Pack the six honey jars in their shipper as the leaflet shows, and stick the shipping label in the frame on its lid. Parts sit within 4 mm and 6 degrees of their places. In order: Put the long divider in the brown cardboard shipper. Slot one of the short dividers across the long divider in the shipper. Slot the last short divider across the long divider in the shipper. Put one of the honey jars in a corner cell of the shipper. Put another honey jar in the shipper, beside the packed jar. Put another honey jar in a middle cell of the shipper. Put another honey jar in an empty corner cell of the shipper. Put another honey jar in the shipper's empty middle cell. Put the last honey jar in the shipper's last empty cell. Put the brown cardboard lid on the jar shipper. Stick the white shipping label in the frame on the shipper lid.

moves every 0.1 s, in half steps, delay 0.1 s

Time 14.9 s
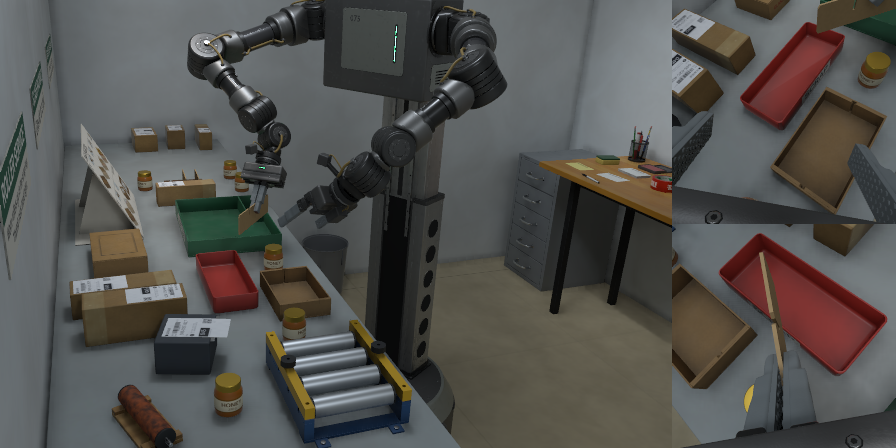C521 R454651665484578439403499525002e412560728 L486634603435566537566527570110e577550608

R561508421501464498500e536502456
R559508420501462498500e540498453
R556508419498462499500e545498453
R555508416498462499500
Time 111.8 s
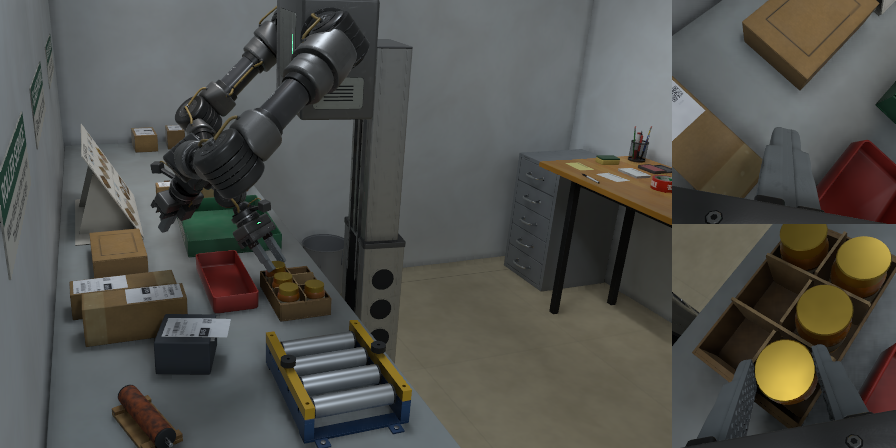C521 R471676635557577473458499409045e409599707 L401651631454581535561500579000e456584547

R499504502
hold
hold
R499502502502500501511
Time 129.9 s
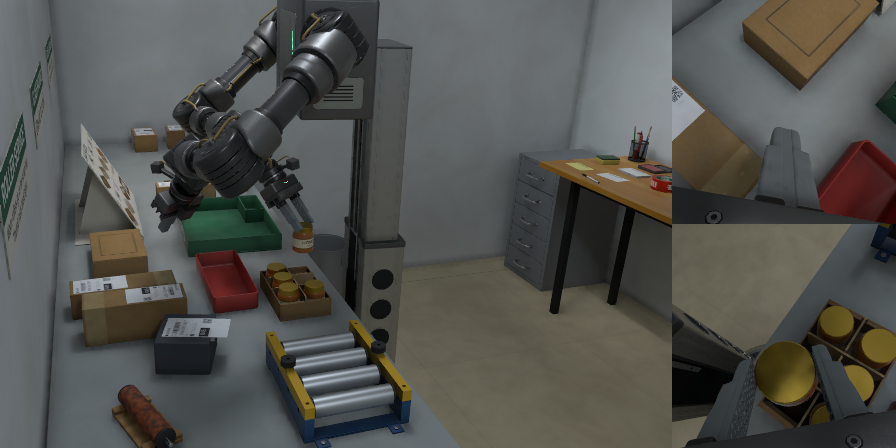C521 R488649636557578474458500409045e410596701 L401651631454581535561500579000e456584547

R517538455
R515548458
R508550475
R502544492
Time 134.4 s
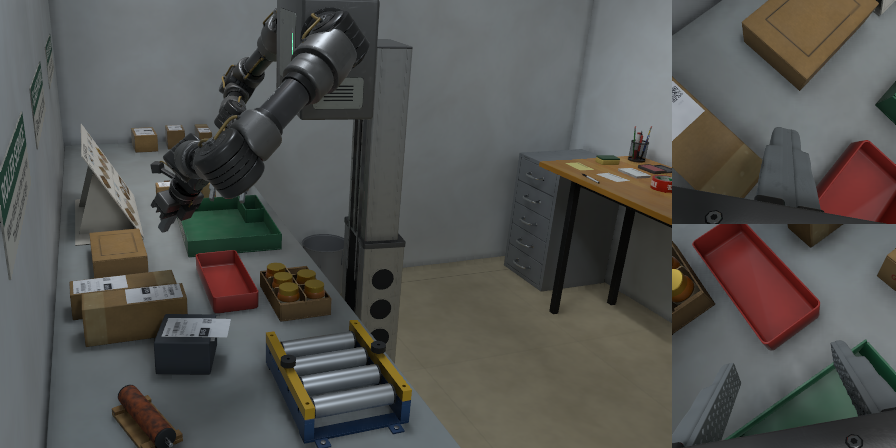C521 R429651691492576435401500513074e425589800 L401651631454581535561500579000e456584547

R450498580499542502500
R451500581499540502500
R451500581499540502500
R453500582499540502500
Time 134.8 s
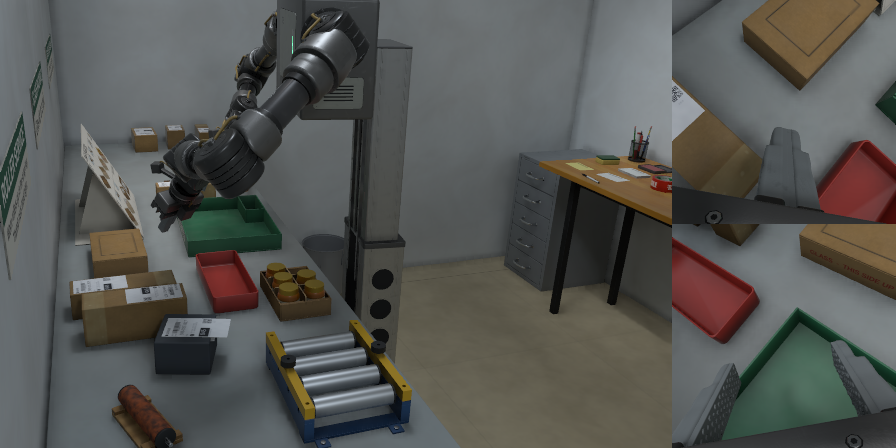C521 R417651710471575441410500544074e437578815 L401651631454581535561500579000e456584547

R457500583500542500500
R459500583500542500500
R462500582500542500500
R464502583499540502500e513470518
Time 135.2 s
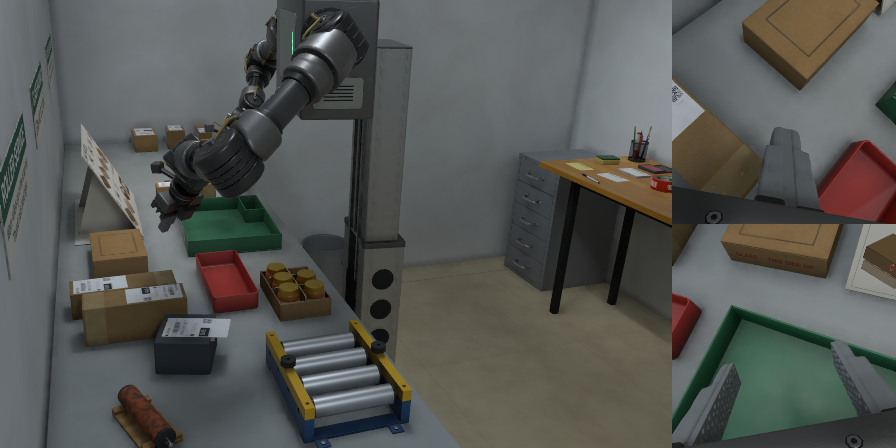C521 R409651725457575450425500566074e441573820 L401651631454581535561500579000e456584547

R465502581499540502500
R466502582502542501500
R472502580502540501500
R475502579500540500500
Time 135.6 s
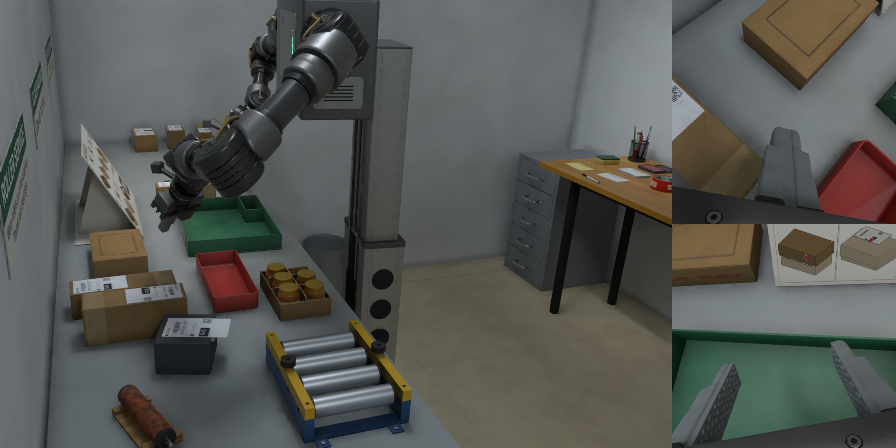C521 R402651742444575465447500585074e444567823 L401651631454581535561500579000e456584546

R476502580500540500500
R479502579500540500500
R482502578502542501500
R485504576502542501500
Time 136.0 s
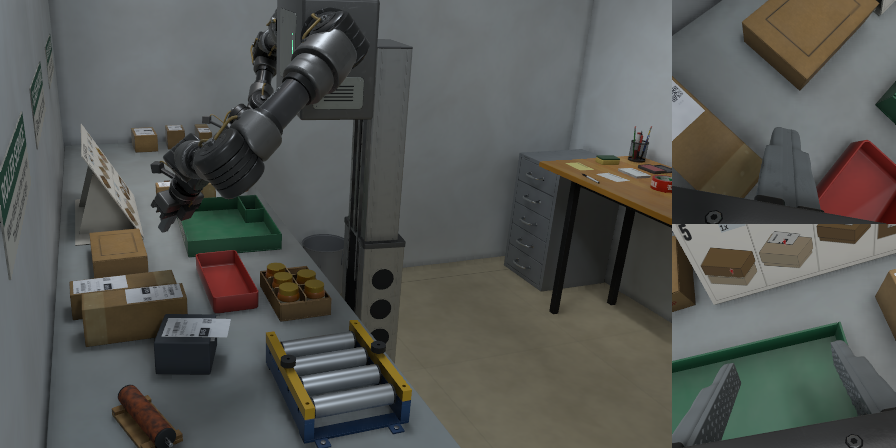C521 R397652759436575482474500596074e446563825 L401651631454581535561500579000e456584547

R488504575500540500500
R489502573500540500500
R491502574500540500500
R495504574500540500500
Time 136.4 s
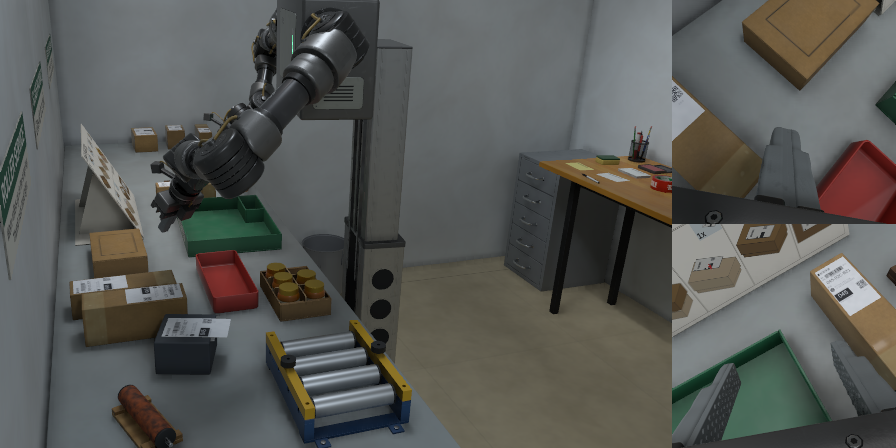C521 R394653775434575502503500600074e447561826 L401651631454581535561500579000e456584547

R499504572500540500500
R502504569501542498500
R503502567501540498500
R506502566500540500500
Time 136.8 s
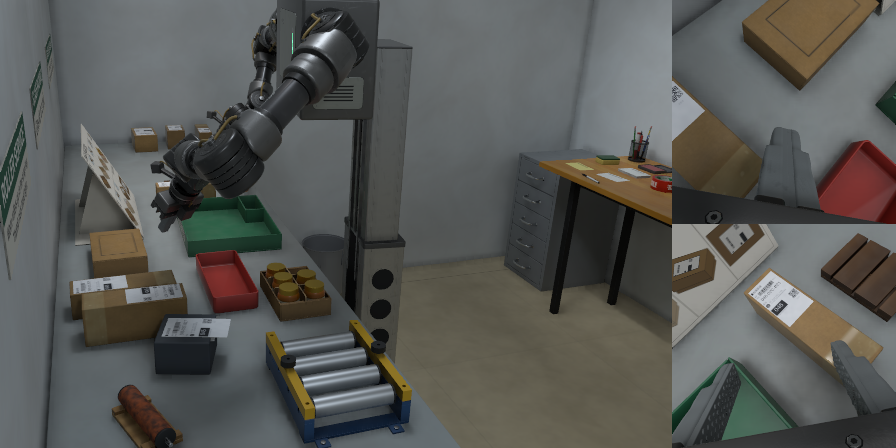C521 R393654790438575521532500595074e447558827 L401651631454581535561500579000e456584547

R510504564500540500500
R513506561501540498500
R516504560501542498500
R521504556498542499500
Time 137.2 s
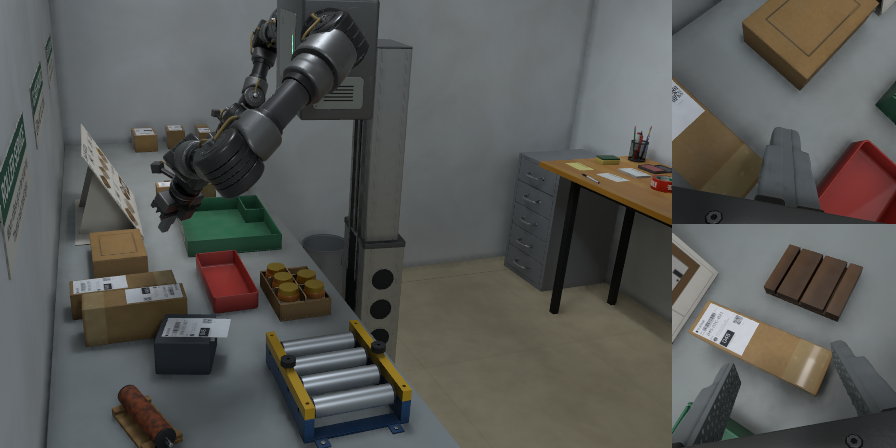C521 R395654803446575538557500582074e446554827 L401651631454581535561500579000e456584547

R523504555498540499500
R527504552498540499500
R528504551499540497500
R531506548499540497500
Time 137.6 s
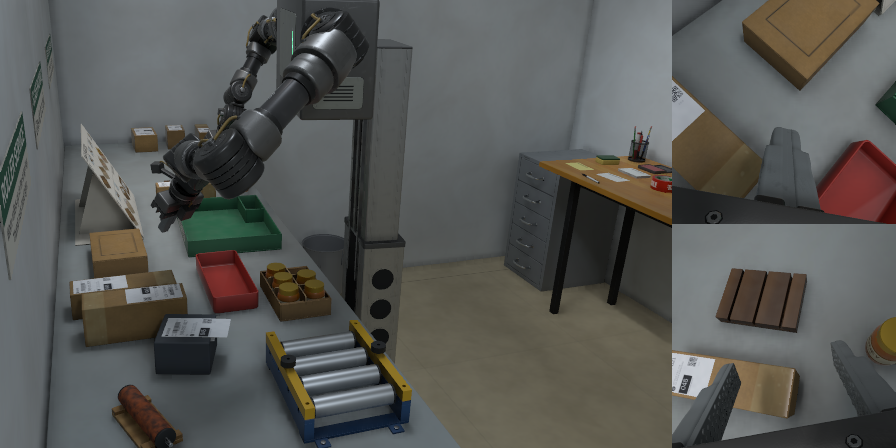C521 R400655816461576552581501559074e444553827 L401651631454581535561500579000e456584547

R536506544499542497500
R540506541498542499500
R541504539498542499500
R542506536498540499500
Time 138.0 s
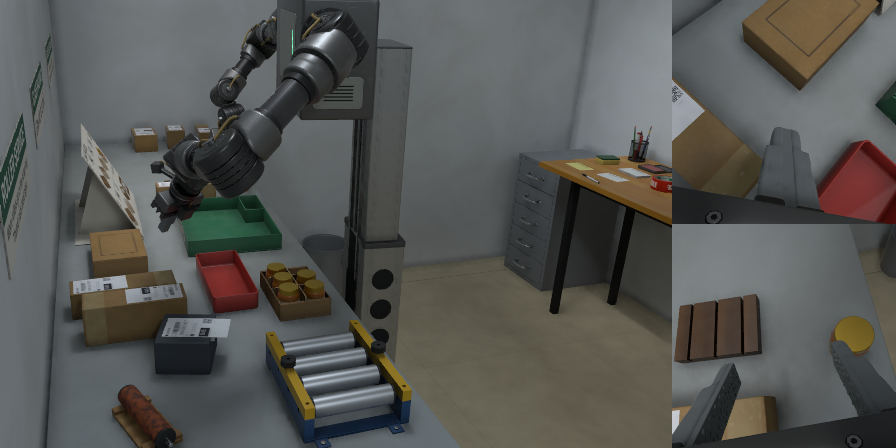C521 R406656824476577560593501537074e442556826 L401651631454581535561500579000e456584547

R543506534498542499500
R543504534499540497500
R542504531499538497500
R534502522500530500500
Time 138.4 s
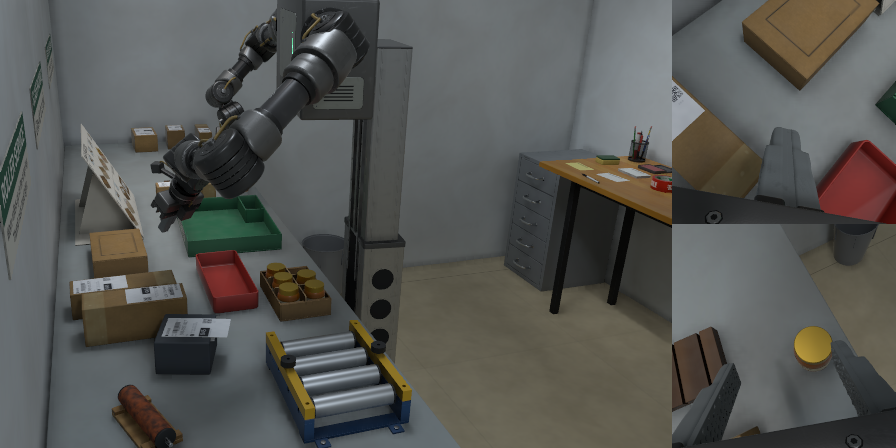C521 R416657833497577563600500505074e442558825 L401651631454581535561500579000e456584547

R517502511
R504500502500504500500
hold
hold
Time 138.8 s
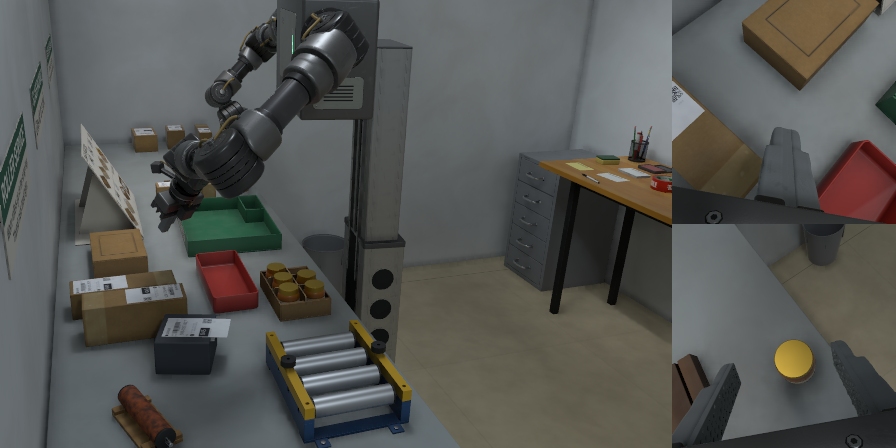C521 R419657835503578563600500495074e442558825 L401651631454581535561500579000e456584547

R502518510500500500491
R503536520
R506554528
R506564528498498499500e501522494
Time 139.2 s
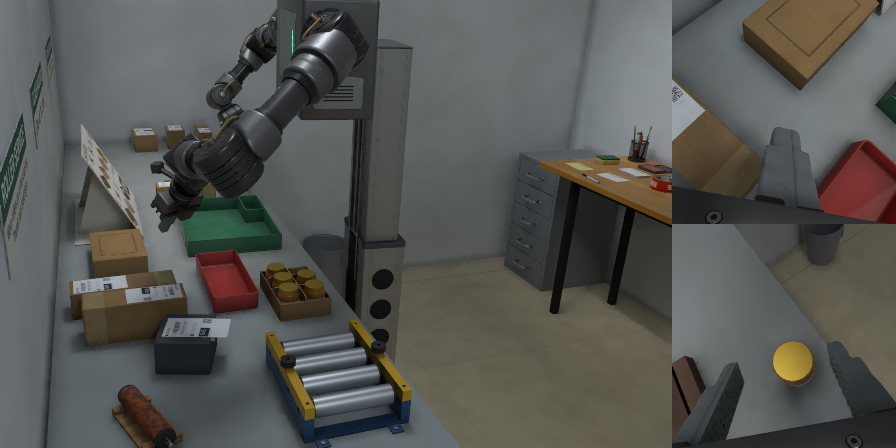C521 R419662837503578563600500495065e443561825 L401651631454581535561500579000e456584546

R505562521
R500552509
R502542501
R501532498
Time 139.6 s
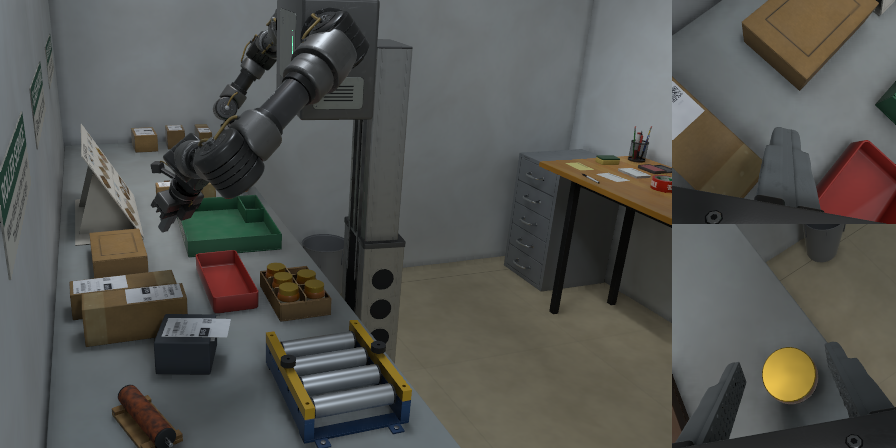C521 R420673841503578563600500496065e443565823 L401651631454581535561500579000e456584547

R500518500
hold
hold
R501498498500500500471
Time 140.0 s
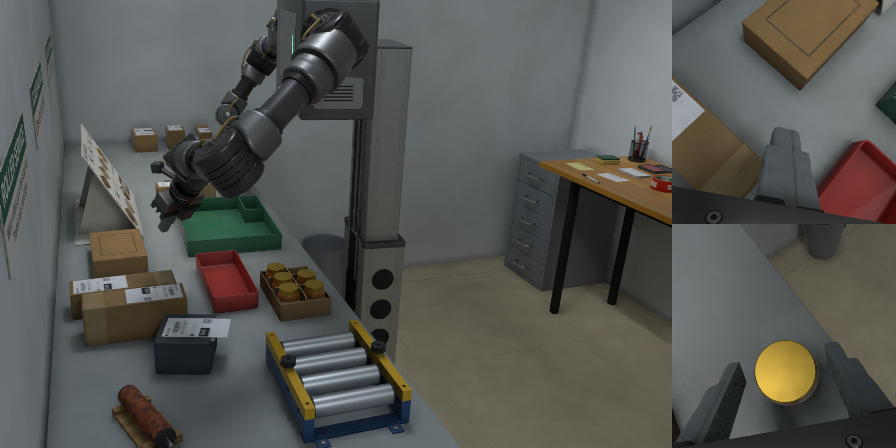C521 R420678841503578562600500496065e443569822 L401651631454581535561500579000e456584547

hold
hold
hold
hold
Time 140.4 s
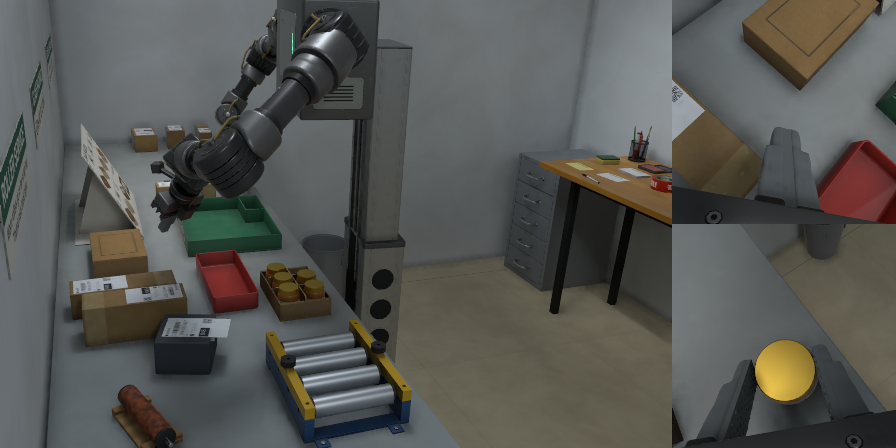C521 R420678841503578563600500496045e443569822 L401651631454581535561500579000e456584547

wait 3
R500482500
R500462500
R499438502
R500422500
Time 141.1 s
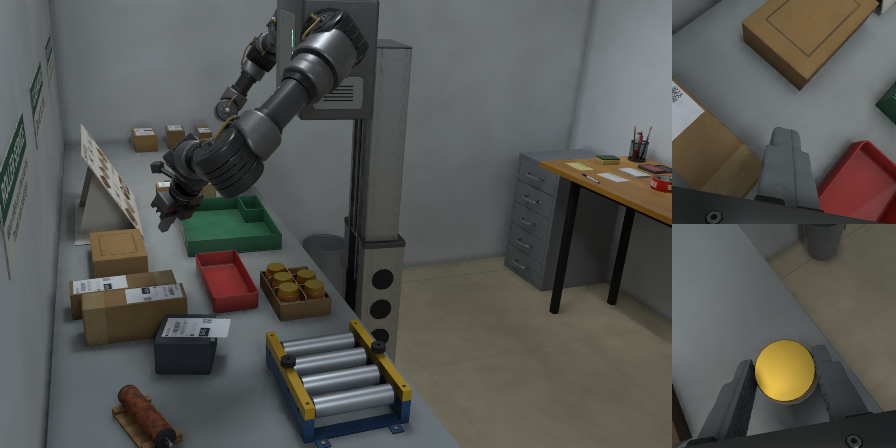C521 R420673841503578562600500496045e443566823 L401651631454581535561500579000e456584547

R499404497
R493398492502496501500
R475416474502486501500
R457444453501476498500
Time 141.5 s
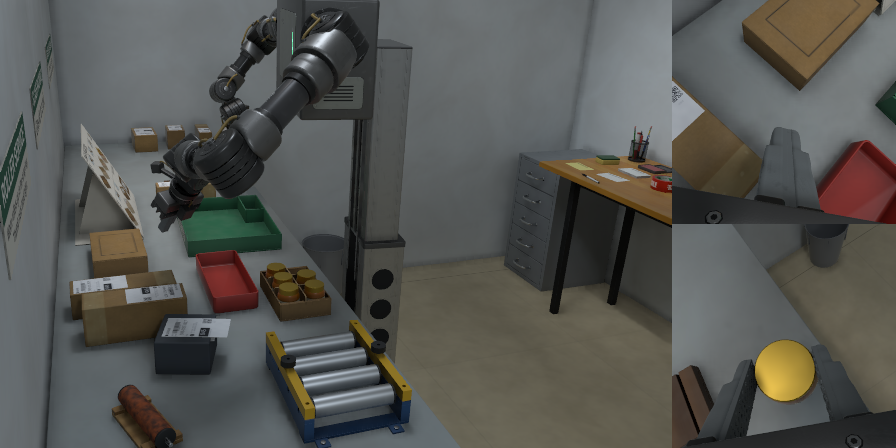C521 R418652839500578563600500500045e443550827 L401651631454581535561500579000e456584547

R444470435501468498500
R437486427500464500500
R438496425500462500500
R439496426500462500500e467530481
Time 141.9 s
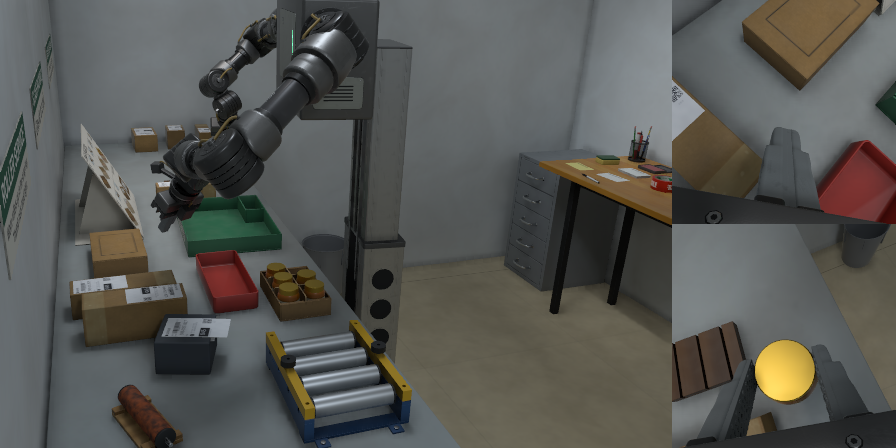C521 R406648824485578561597499525045e439556825 L401651631454582535561500579000e456584547

R443494423500462500500e453514478
R445492424501462503500e450504479
R451494425499462502500e460506477
R456496428500464500500e467512481
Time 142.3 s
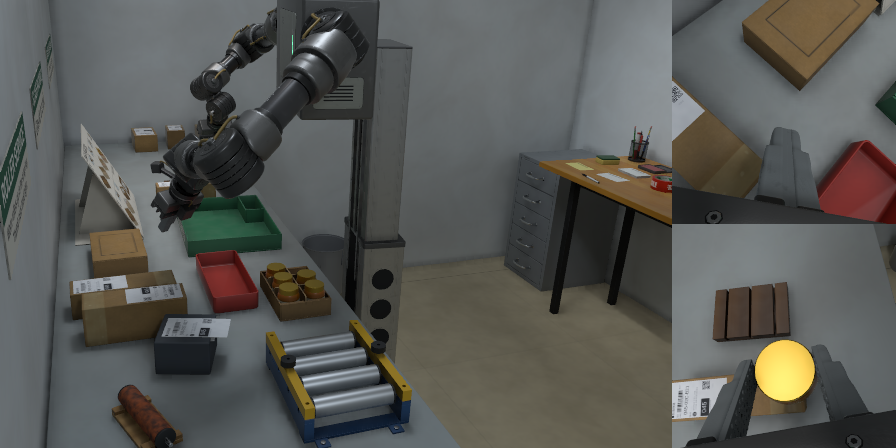C521 R396647810470578555588500547045e432558821 L401651631454581535561500579000e456584547

R460496430500464500500e477512484
R464496427500460500500e483508485
R466496426500460500500e490508493
R469494425500460500500
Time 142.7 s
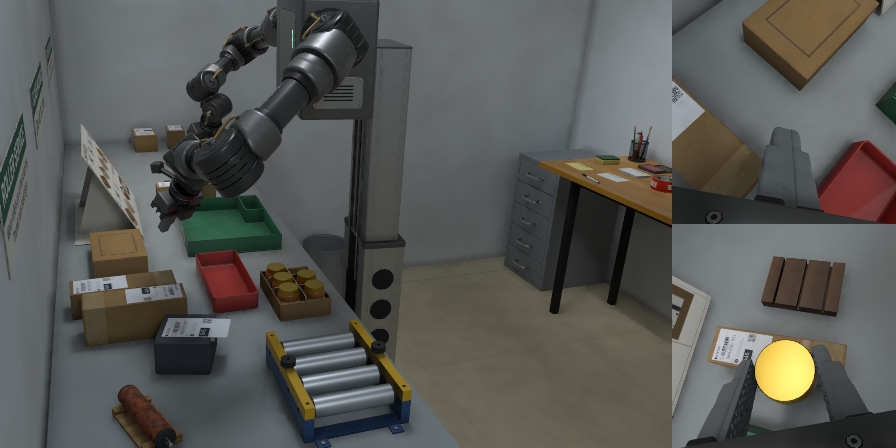C521 R386646794455578544569499572045e426561817 L401652631454581535561500579000e456584547

R473494425499462502500
R478496425499460502500
R483496428498460499500
R486494427498460499500
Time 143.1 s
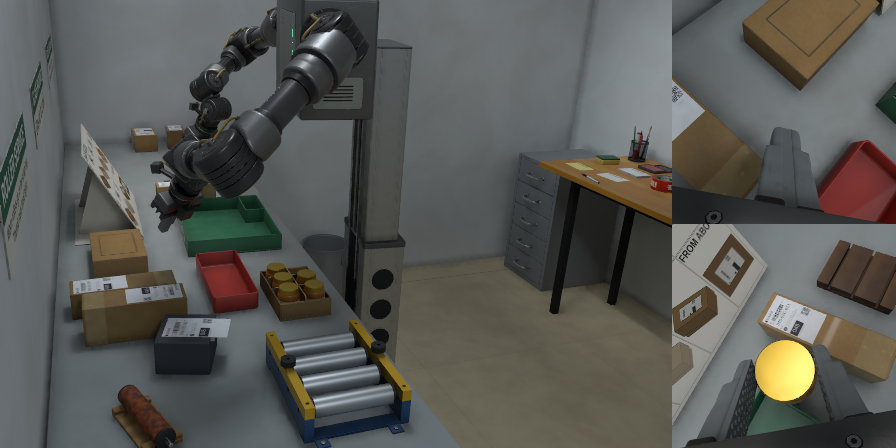C521 R382646780446578531550500587045e427561817 L401652631454581535561500579000e456584547

R490494427499460502500
R492494428499460502500
R494492429499460502500
R496492430499460502500
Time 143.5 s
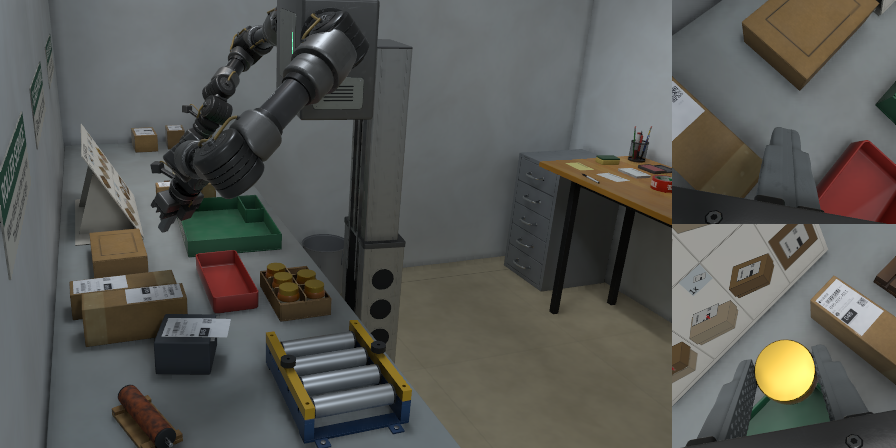C521 R380645766439578515523500597045e431560820 L401651631454581535561500579000e456584547

R502494431500460500500
R505496430500460500500
R509498430498460499500
R512498434497460501500
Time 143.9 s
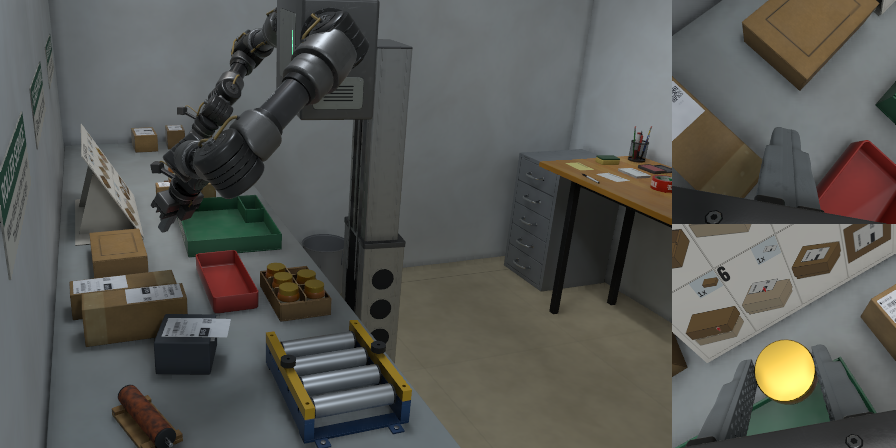C521 R380645751438578497495500600045e431563819 L401651631454581535561500579000e456584547

R516496434499460502500
R521498434500460500500e488510489
R523498433500460500500e483506489
R523498435500460500500
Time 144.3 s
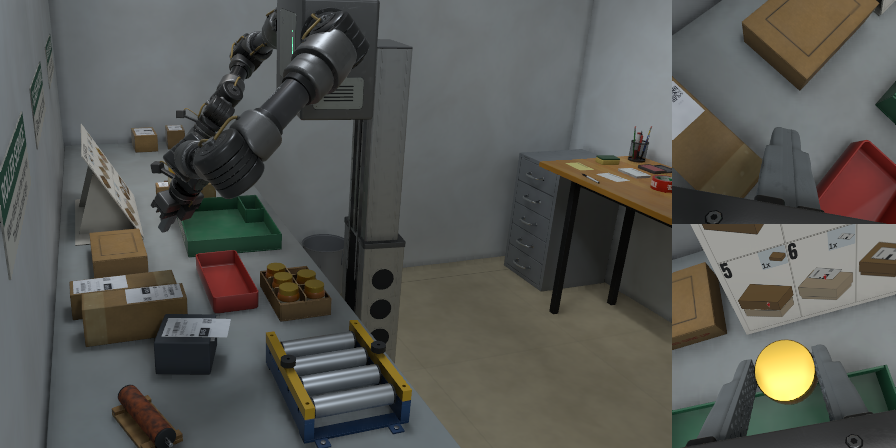C521 R384645736442578477463500593045e429566817 L401651631454581535561500579000e456584547

R526500437500462500500
R532500438500460500500
R536498440500460500500
R537498438500460500500
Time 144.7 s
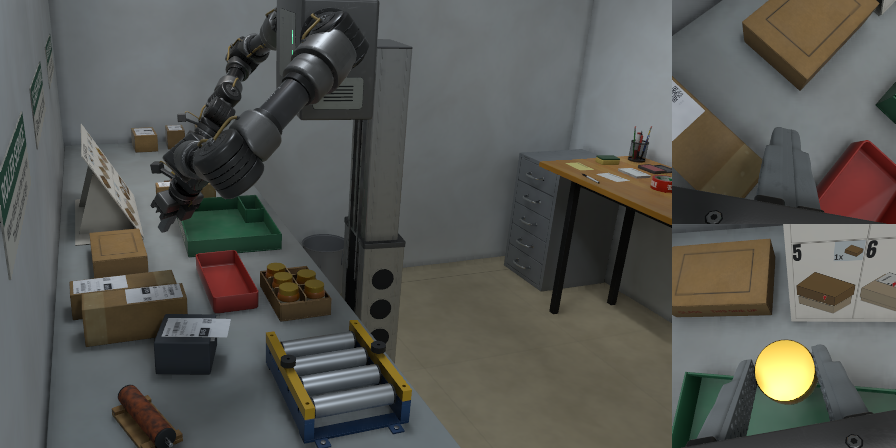C521 R390645724449578463441500581045e427568815 L401651631454581535561500579000e456584547

R539500437498460499500
R540500440498462499500
R545500440500460500500
R547500441500460500500
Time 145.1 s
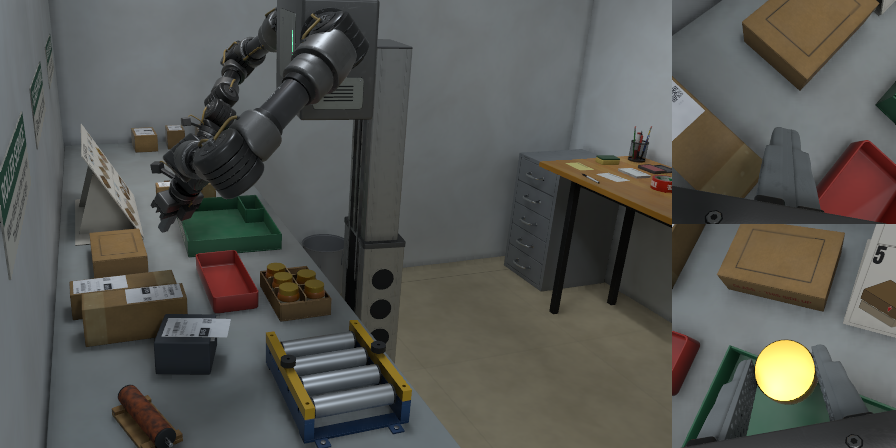C521 R398645711462578450421500561045e423572811 L401651631454581535561500579000e456584547

R550500443500462500500
R552500444500462500500
R553500442500460500500e466516462
R554500445500460500500e463514458
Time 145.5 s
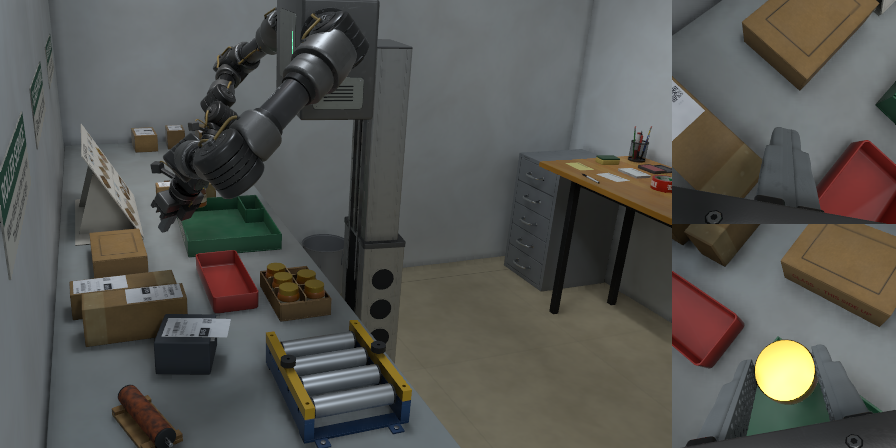C521 R410645698479578441405500533045e417577803 L401651631454581535561500579000e456584547

R558500445500460500500e463518454
R561502444500460500500e465522450
R560500446498462499500e464520443
R562500446500462500500
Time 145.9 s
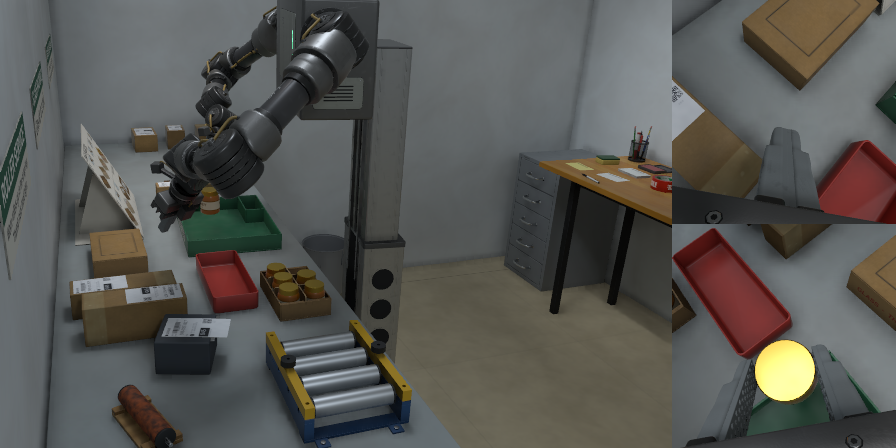C521 R420646687495578437400500508045e411580795 L401651631454581535561500579000e456584547

R564500446500460500500
R566502447500460500500
R568502447500460500500
R570500448500460500500
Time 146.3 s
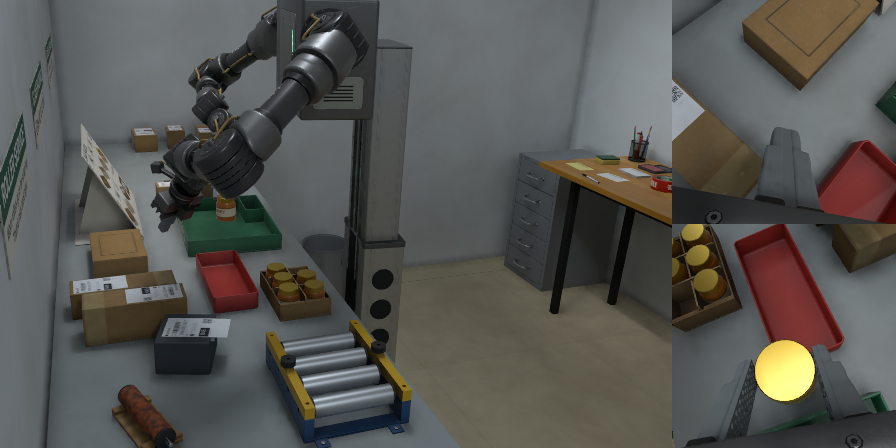C521 R436646675515578439403500476045e402586777 L401651631454581535561500579000e456584547

R570500448500462500500
R572502447500462500500
R569502450500462500500
R567502454500464500500
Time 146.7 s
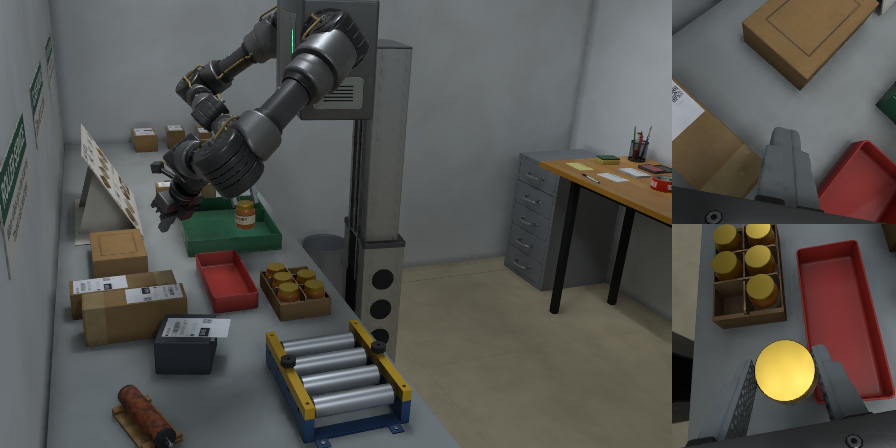C521 R449647665529578444412500453045e398589762 L401651631454581535561500579000e456584547

R570500453501464498500
R573500450500462500500
R574502448500462500500e501502386
R576502449498462499500e508500385
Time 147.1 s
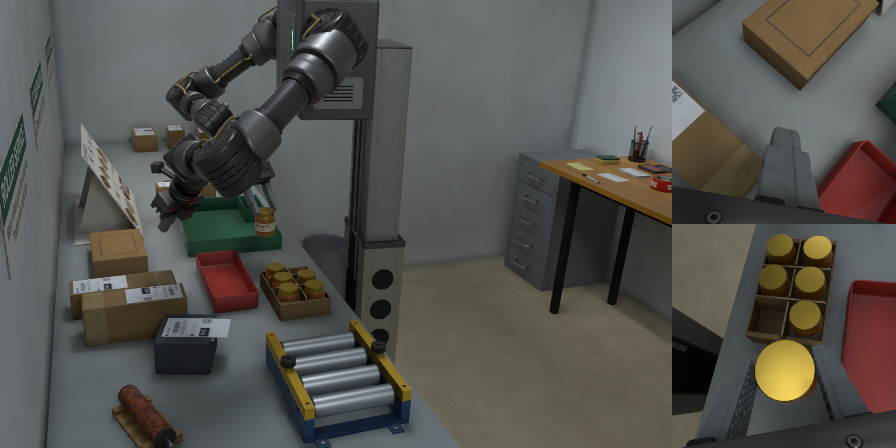C521 R465648654545578456430500429045e396592734 L401651631454581535561500579000e456584547

R576500449498460499500e517500385
R574502453500462500500e525500387
R567500458500466500500
R554500465500472500500
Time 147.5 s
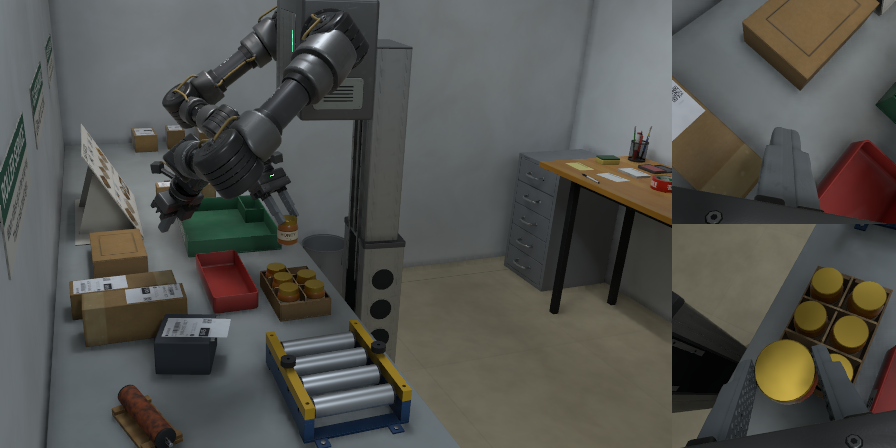C521 R479648645554578468449500414045e399592716 L401652631454581535561500579000e456585546

R532500478500484500500
hold
R501498503
hold
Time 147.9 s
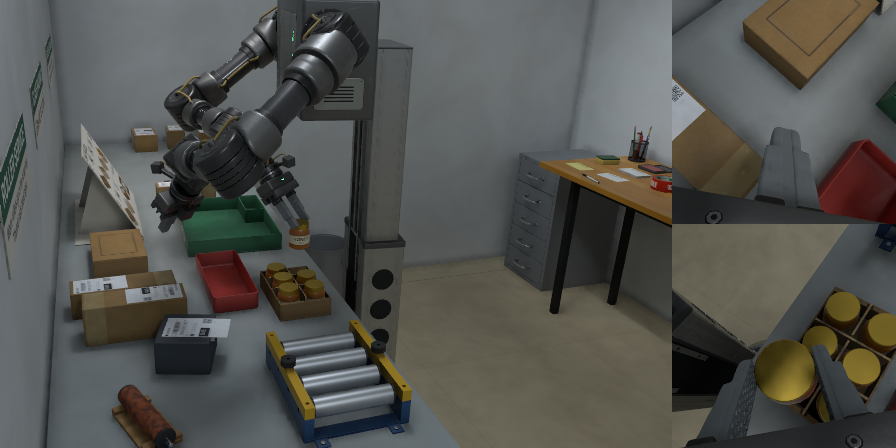C521 R485648641557578474458500409045e403591704 L401651631454581535561500579000e456585546

R499500502
R501516498
R504536497
R503550499
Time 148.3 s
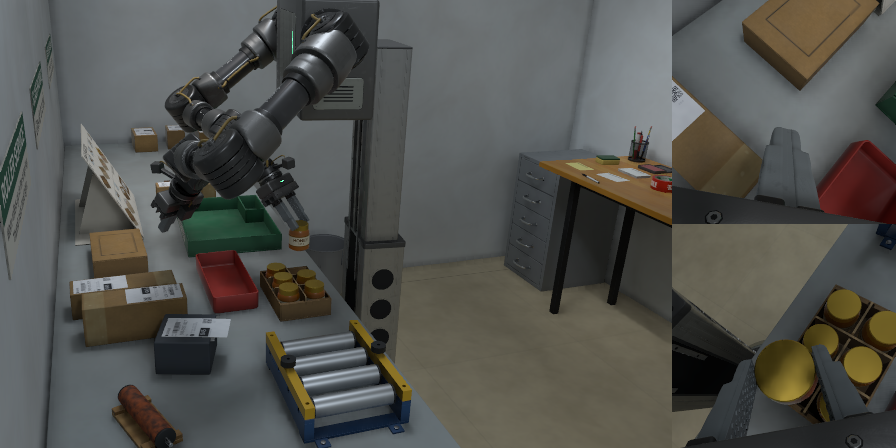C521 R485652641557578474458500409045e404593705 L401651631454581535561500579000e456585546

R501556503
R501548503
R499536502
R500528500
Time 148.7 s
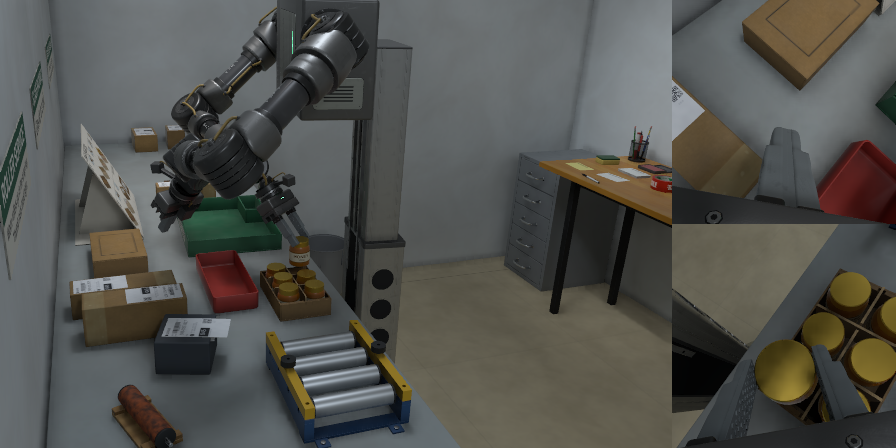C521 R485662641557578474458500409045e408598707 L401651631454581535561500579000e456585546

R500528500
R500534500
R500542500
R499544502
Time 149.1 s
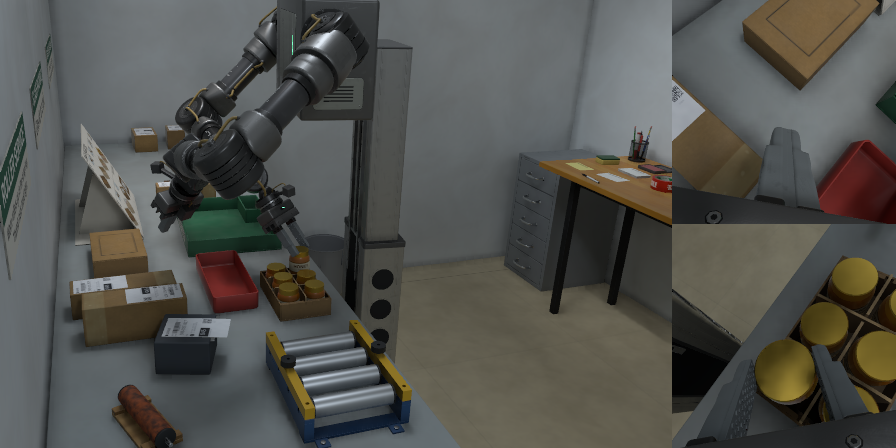C521 R485668641557578474458500409045e409600708 L401651631454581535561500579000e456585546

R500538500
R500530500
R500522500
R500512500
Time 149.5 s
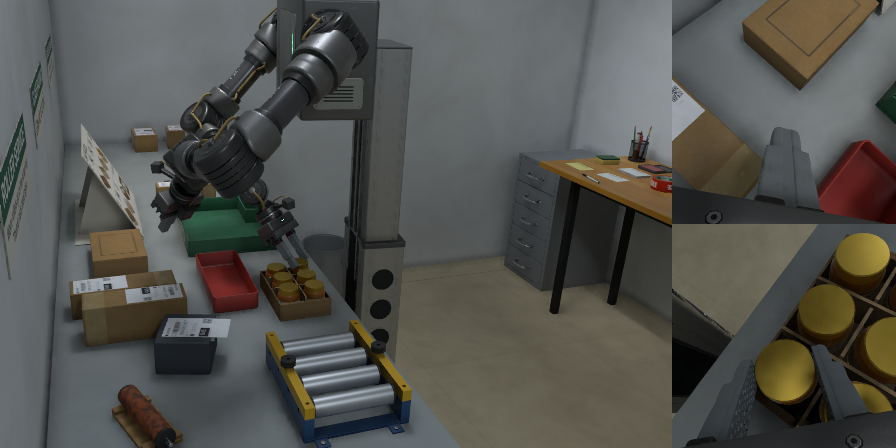C521 R485676641557578474458500409045e413603709 L401651631454581535561500579000e456585546

hold
hold
R499502502500500500511
hold
hold
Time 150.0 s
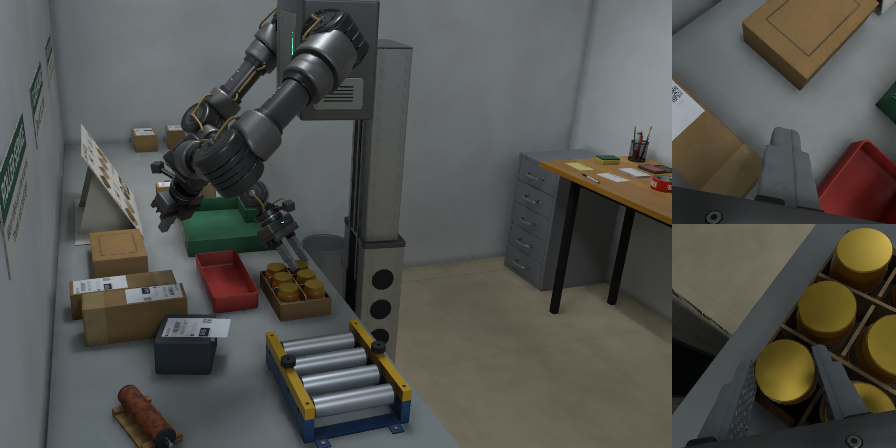C521 R485677641558577474458500409048e413604709 L401651631454581535561500579000e456585546

hold
R500490500
R500470500
R500448500
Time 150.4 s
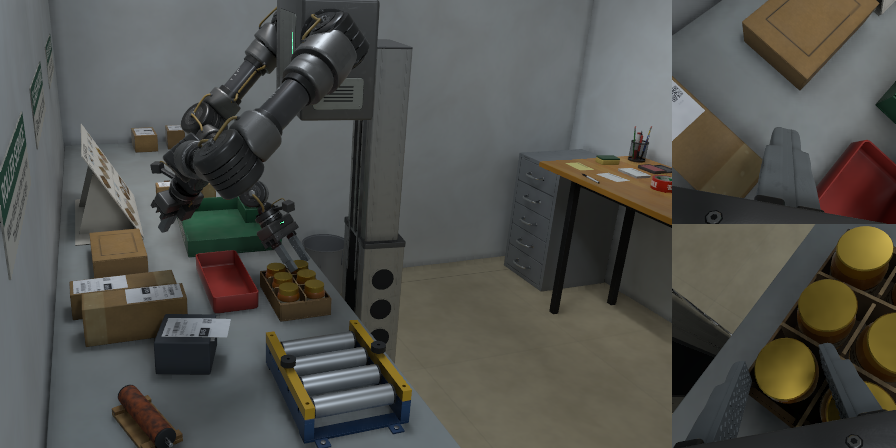C521 R485676641558577474458500409056e413603709 L401651631454581535561500579000e456585546

R498428499
R487422502500506500540
R469434507500516500540
R453452512500526500540
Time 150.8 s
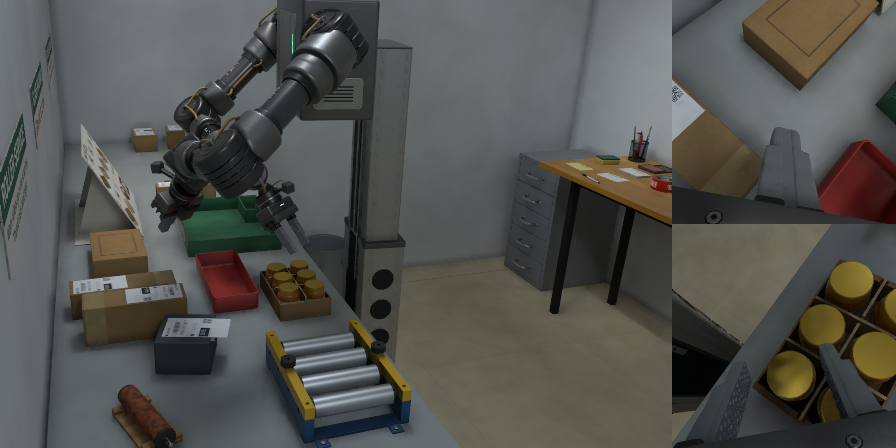C521 R484663641557578473457500410057e407598709 L401651631454581535561500579000e456585546

R437474517500534500538
R428490517502540501500
R425496518502542501500
R426494516500540500500
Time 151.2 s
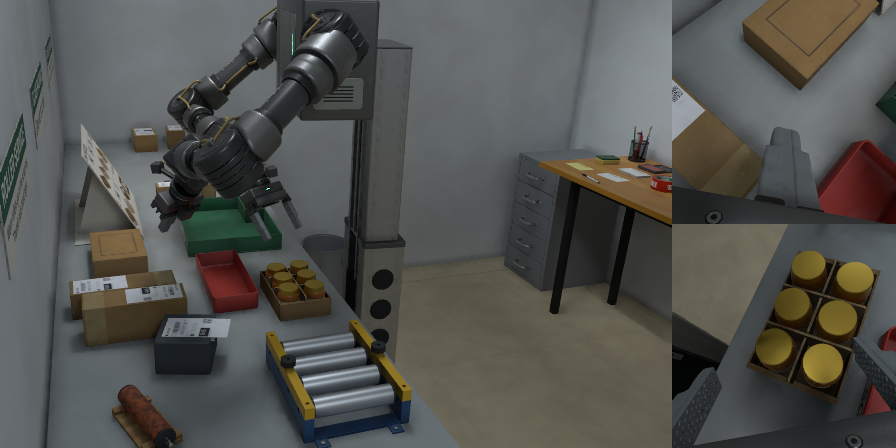C521 R472656644549578461437500422110e401596721 L401651631454581535561500579000e456585546

R427494519500540500500
R425496518502540501500
R427496519502540501500
R425494518501540503500
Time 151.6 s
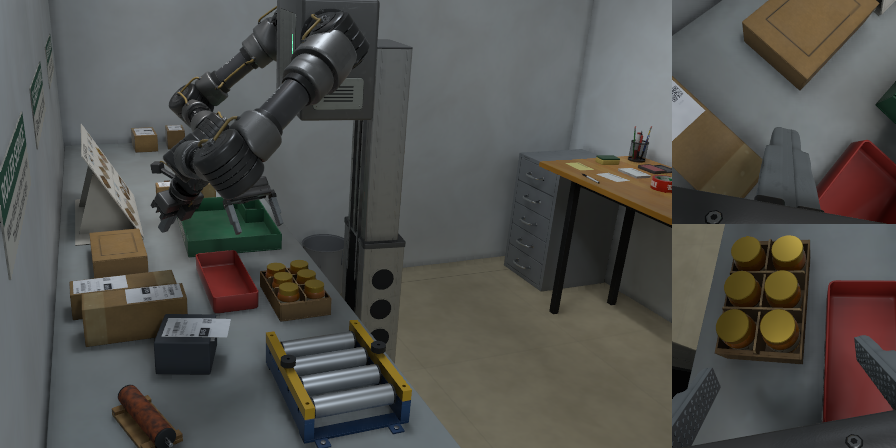C521 R454655648533579448415500447110e398595740 L401651631454581535561500579000e456585546

R426494520502540501500
R425494519500542500500
R426496520500540500500
R426496520502540501500
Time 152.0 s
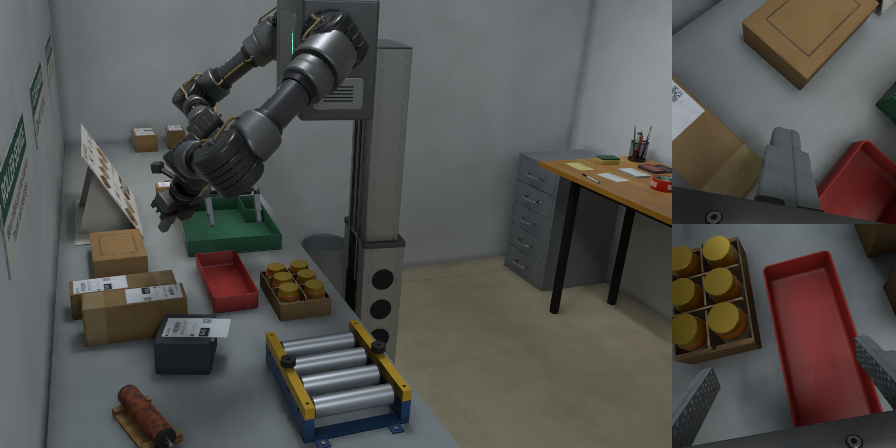C521 R439654652516579441403500474110e399594752 L401651631454581535561500579000e456585546

R426494520502540501500
R425494522502540501500
R423494523500542500500
R425494522500540500500
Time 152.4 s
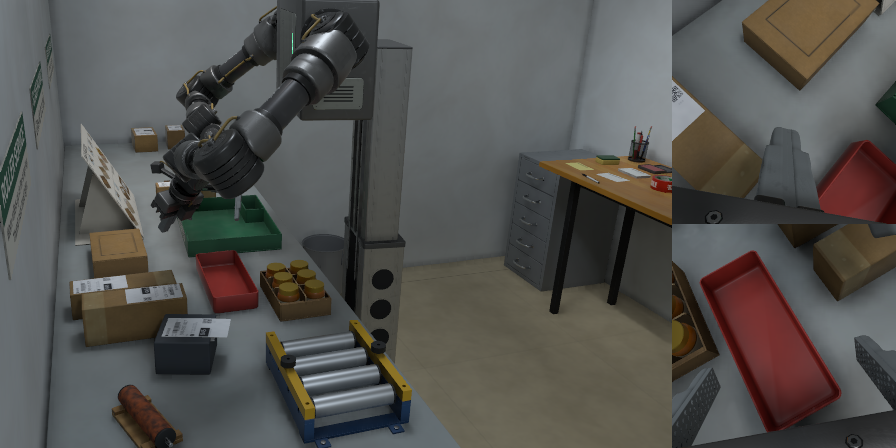C521 R425653656501580440400500499110e399593758 L401651631454581535561500579000e456585546

R425494522502540501500
R424494524502540501500
R425494522502540501500
R427494523502540501500
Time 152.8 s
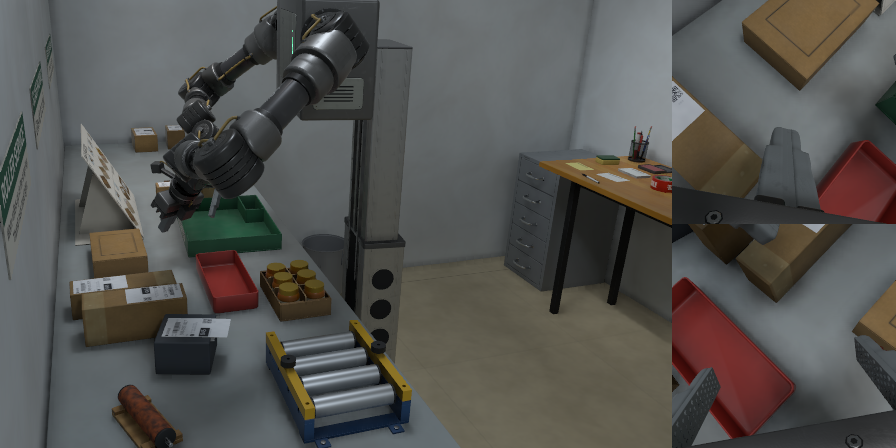C521 R409652661483580443404500528110e399591763 L401651631454581535561500579000e456585546

R424494524500542500500
R425496527501542498500e490484502
R425494527503540499500
R429494524502540501500
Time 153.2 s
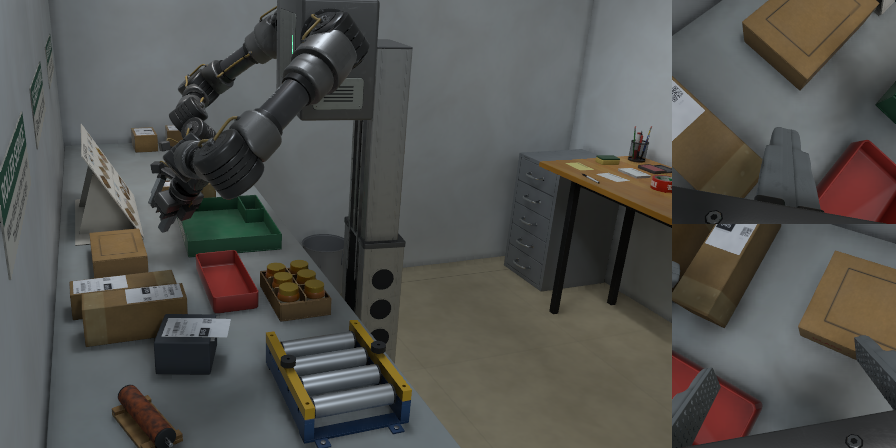C521 R394651666468581451417501555110e398589765 L401651631454581535561500579000e456584546

R429494524500540500500
R431494525501538498500
R430494527503538499500
R432494526503538499500
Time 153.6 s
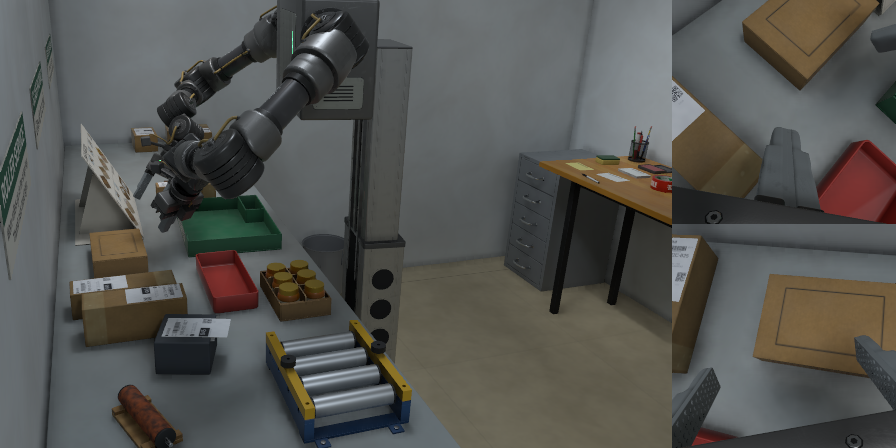C521 R379649671456581462435501576110e396586763 L401651631454581535561500579000e456584547

R439494522500536500500
R452496518500528500500
R477498510
hold
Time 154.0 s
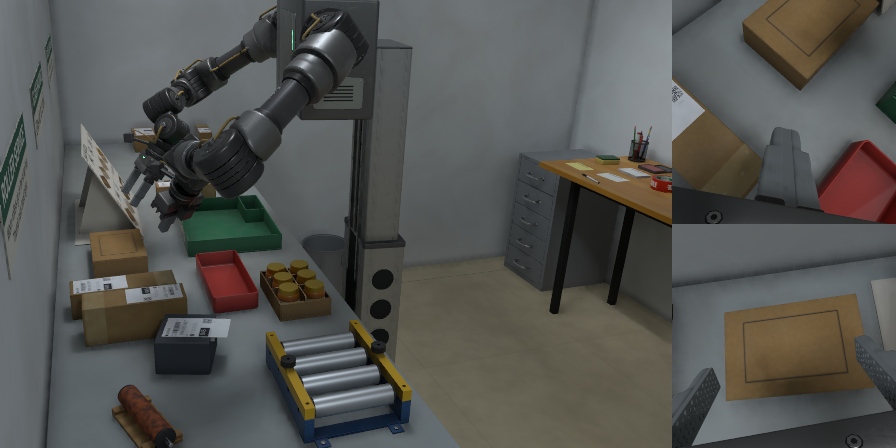C521 R366648676449582474456501590110e395586759 L401652631454581535561500579000e456584547

R502500501
hold
R499510497
R490530493
